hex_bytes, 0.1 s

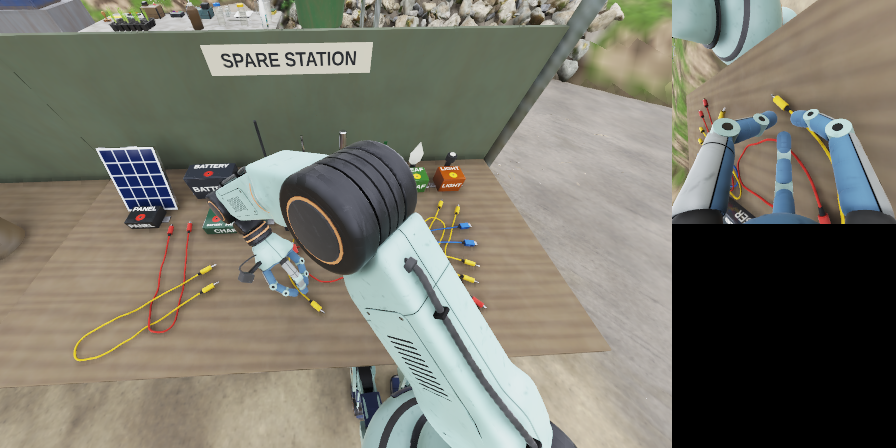R -88 533 194, 53 69 -49, -51 72 47, 20, tips 0 -18 147, 15 9 147, -16 9 146. Base. Head -3 54. Camera 581, 0 81 58, 100 0 0

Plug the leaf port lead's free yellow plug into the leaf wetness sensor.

80A7F487D80279879EDC2800800800800800800800800800800800800800800
